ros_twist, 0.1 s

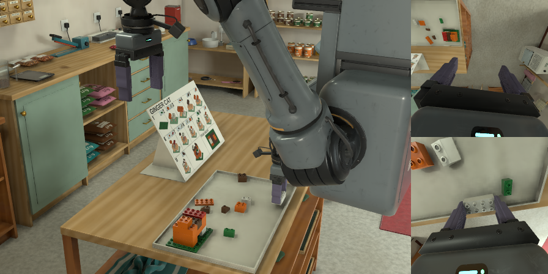R 336 -331 39, 0 0 -100, 16 -99 0, 62. L 440 230 533, 0 0 -100, 0 100 0, 94. Base. Camera -202 997 831, 49 -78 -38, -85 -53 0

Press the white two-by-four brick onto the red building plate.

right_twist: {linear: {x: 0.066, y: 0.144, z: 0.197}, angular: {x: 0.00, y: -0.02, z: -0.76}}
right_gripper: {position: 0.052}
left_twist: {linear: {x: 0.000, y: 0.000, z: 0.000}, angular: {x: 0.00, y: 0.00, z: 0.00}}
left_gripper: {position: 0.094}
cmd_vel: {linear: {x: 0.000, y: 0.000}, angular: {z: 0.00}}
